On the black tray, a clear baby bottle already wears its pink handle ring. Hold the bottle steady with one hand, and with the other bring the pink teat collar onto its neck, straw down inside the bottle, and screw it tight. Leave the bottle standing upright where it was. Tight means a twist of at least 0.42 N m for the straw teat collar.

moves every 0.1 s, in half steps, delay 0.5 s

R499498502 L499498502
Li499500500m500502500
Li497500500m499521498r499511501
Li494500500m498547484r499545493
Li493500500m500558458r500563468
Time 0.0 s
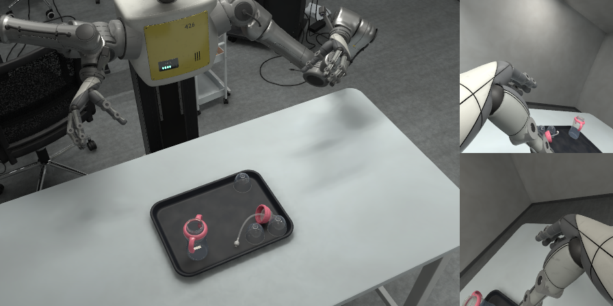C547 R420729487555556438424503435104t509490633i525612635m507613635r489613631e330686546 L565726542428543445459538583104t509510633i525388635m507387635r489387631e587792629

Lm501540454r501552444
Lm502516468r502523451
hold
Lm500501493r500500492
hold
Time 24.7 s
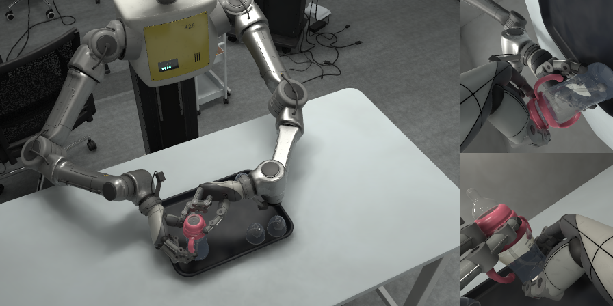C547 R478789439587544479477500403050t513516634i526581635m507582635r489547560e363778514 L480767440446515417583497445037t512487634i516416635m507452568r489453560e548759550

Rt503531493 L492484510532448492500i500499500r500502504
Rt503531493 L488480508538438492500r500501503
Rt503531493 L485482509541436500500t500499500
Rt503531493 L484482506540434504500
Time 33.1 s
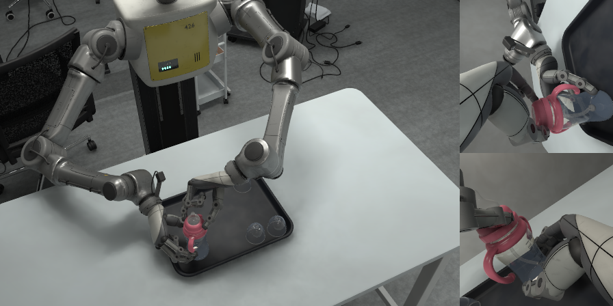C547 R478789439587544479477500403050t513516634i526581635m507582635r489547560e363779514 L480764441465564432590501456028t513481634i516423635m507452569r489454561e542711544

Rt504531493 Li500498500
Rt504531493 Lt499504500i500496500
Rt504531493
Rt504531493 Lt499503500
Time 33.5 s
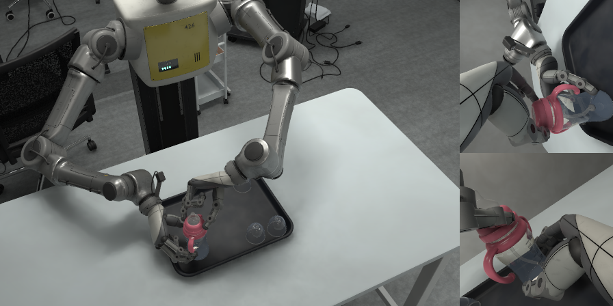C547 R478789439587544479477500403050t513516634i526581635m507582635r489547560e363779514 L480764441465564432590501456030t513483634i516421636m507452569r489454561e542711544

Rt504531493m499484495 Lt500501500
Rt504531493 L498496504499488502500t499503500i500495500m500501505r500501504
L496496505499470502500t500501500m500500506r500501506
L493494506499448502500t500499500m500500507r500502507
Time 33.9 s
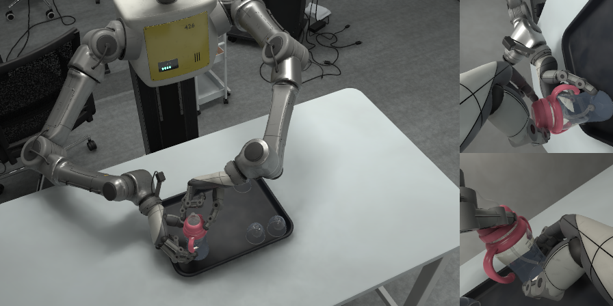C547 R478789439587544479477500403050t513515634i526581635m507582635r489547560e363779514 L480764441465564432590501456034t513485634i516418636m507452569r489455562e542711544

Rt504531493i498486497 L489494506498430504500m500500506r500501505
Rt504531493 L487494505498420504500r500500503
Rt504531493 L487496505497418503500r500500502
Rt504531493 L486498503497416503500m500500501e460504481
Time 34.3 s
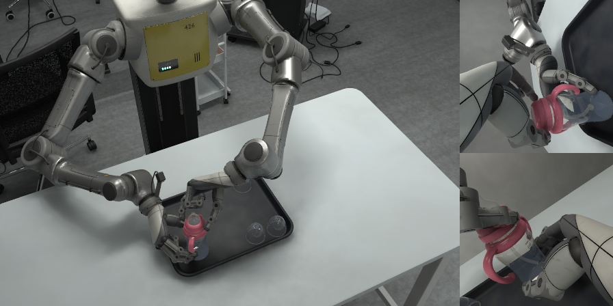C547 R478789439587544479477500403050t513515634i526581635m507582635r489547560e363778514 L479764441467564431591502459038t512488634i516415636m507452570r489455562e543711544

Rt504531493 L487498499497416501500t500501500e426490474
R499498502t504531493 L490498498498430499500t500498500i500503500
Rt504531493 L491498501499446497500t500497500i500504500
Rt504531493 L497498501499466497500t501493500i500507500
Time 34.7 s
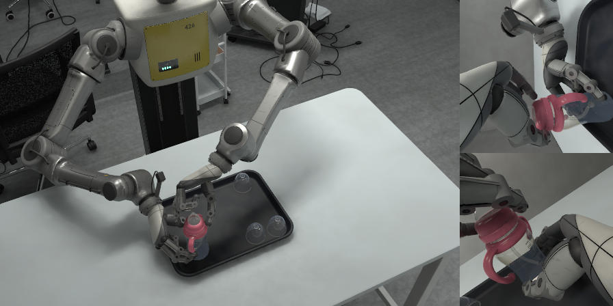C547 R478789439587544479477500403050t513515634i526581635m507582635r489547560e363778514 L478764441502564423600504506039t512487634i516412636m507453579r489457570e550706548

Rt504531493 Lt501491500i500509500
R503498503t504531493 L501496503498496499500t501492500i500506500
Rt504531493 Lt500499499i501505499
Rt504531493 Lt499496499i501508499m500500498r500500498
